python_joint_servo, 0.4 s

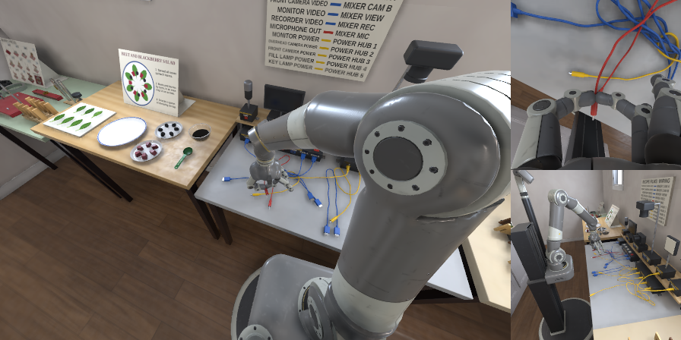R joints -25 12 14 122 -23 54 91, 407 247 74, 3 -5 -100, 48 -88 6, 0, tips 0 -12 158, 30 101 173, 0 9 160, -30 100 174. Torso joints 658. Base. Head 16 52. Camera 13 178 701, 59 17 -79, 28 -96 0
arm.servo_j([-0.437, 0.207, 0.238, 2.136, -0.395, 0.949, 1.589])
arm.gripper.move(0.000)
arm.move_thumb(0.000, -0.012, 0.158)
arm.move_index(0.030, 0.101, 0.173)
arm.move_middle(0.000, 0.009, 0.160)
arm.move_ring(-0.030, 0.100, 0.174)
torso.move(0.658)
base.move(0.000, 0.000, 0.000)
head.move(0.281, 0.906)

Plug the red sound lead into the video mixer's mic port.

arm.servo_j([-0.335, 0.249, 0.283, 2.084, -0.416, 0.894, 1.060])
arm.move_thumb(0.000, -0.001, 0.151)
arm.move_index(0.030, 0.099, 0.175)
arm.move_middle(0.000, -0.010, 0.149)
arm.move_ring(-0.030, 0.099, 0.174)
head.move(0.282, 0.906)
